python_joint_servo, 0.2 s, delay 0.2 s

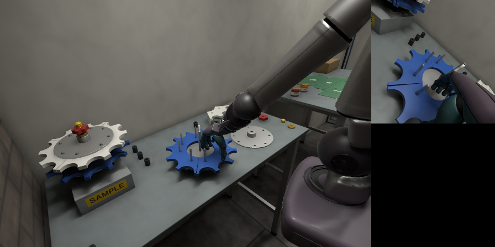R joints 2 1 11 138 -65 14 81, 406 33 939, -1 0 -100, 98 -19 -1, 67, tips 15 5 125, 21 88 126, 4 88 125, -12 88 122, -27 88 110. Torso joints 646. Base. Camera 112 516 1374, 57 -67 -48, -79 -61 -8
arm.servo_j([0.028, 0.018, 0.195, 2.410, -1.127, 0.236, 1.408])
arm.gripper.move(0.067)
arm.move_thumb(0.015, 0.005, 0.125)
arm.move_index(0.021, 0.088, 0.126)
arm.move_middle(0.004, 0.088, 0.125)
arm.move_ring(-0.012, 0.088, 0.122)
arm.move_little(-0.027, 0.088, 0.110)
torso.move(0.646)
base.move(0.000, 0.000, 0.000)

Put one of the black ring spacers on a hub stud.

arm.servo_j([-0.056, -0.158, 0.102, 2.320, -0.481, 0.413, 0.739])
arm.move_thumb(0.015, 0.006, 0.125)
arm.move_middle(0.004, 0.087, 0.126)
arm.move_ring(-0.012, 0.089, 0.122)
arm.move_little(-0.028, 0.090, 0.109)
